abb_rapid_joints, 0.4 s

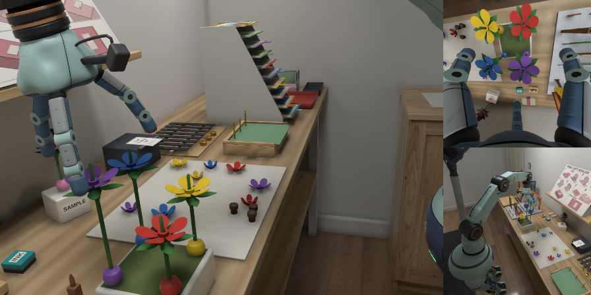R joints -32 42 54 -9 86 -22, 516 290 1064, -9 -16 -98, 57 80 -18, 142, tips 0 -82 147, 72 41 147, -71 41 146. Torso joints 284. Base. Camera 191 677 1236, 34 -87 -36, -94 -33 -7
MoveAbsJ [-31.8,42.1,54.4,-8.9,86.5,-21.7], vmax, fine, tool0;
g_MoveTo 142.1;
Set_thumb [0.0,-81.9,146.6];
Set_index [71.5,41.4,146.6];
Set_middle [-70.8,40.9,146.5];
Set_torso [284.0];
Set_base [0.0,0.0,0.0];

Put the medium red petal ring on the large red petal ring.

MoveAbsJ [-27.5,35.8,64.2,-9.1,81.8,-24.9], vmax, fine, tool0;
g_MoveTo 118.7;
Set_thumb [0.0,-66.7,146.5];
Set_index [57.3,33.2,146.8];
Set_middle [-56.0,32.3,146.5];
